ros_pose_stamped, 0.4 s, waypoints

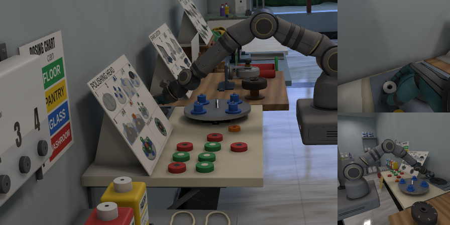R 715 25 22, 50 44 -75, 67 -75 0, 26, tips 13 12 104, 13 63 105, 5 37 62. Base. Camera 309 1897 581, 16 -95 -27, -99 -15 -6
pose: {position: {x: 0.7149, y: 0.0252, z: 0.0225}, orientation: {x: -0.873, y: -0.333, z: -0.332, w: 0.128}}
gripper: {position: 0.0256}
thumb: {thumb_x: 0.0131, thumb_y: 0.0117, thumb_z: 0.1044}
index: {index_x: 0.0130, index_y: 0.0632, index_z: 0.1051}
middle: {middle_x: 0.0052, middle_y: 0.0367, middle_z: 0.0617}
base: {forward: 0.0000, left: 0.0000, turn_left: 0.000}

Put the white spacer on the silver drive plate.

pose: {position: {x: 0.7149, y: 0.0255, z: 0.0224}, orientation: {x: -0.873, y: -0.333, z: -0.333, w: 0.128}}
gripper: {position: 0.0193}
thumb: {thumb_x: 0.0130, thumb_y: 0.0191, thumb_z: 0.1046}
index: {index_x: 0.0129, index_y: 0.0602, index_z: 0.1053}
middle: {middle_x: 0.0052, middle_y: 0.0366, middle_z: 0.0616}
base: {forward: 0.0001, left: -0.0002, turn_left: 0.000}
